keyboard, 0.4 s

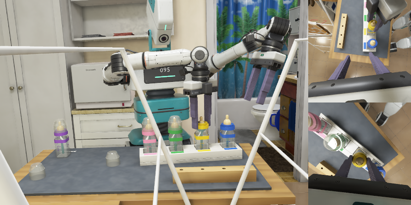R 164 287 1055, 0 100 0, 83 0 55, 52. L 342 190 1001, -33 94 -7, -22 0 98, 70. Base. Camera 1285, -1 18 98, 100 5 0

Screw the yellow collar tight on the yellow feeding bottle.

R> f2 e11 x2
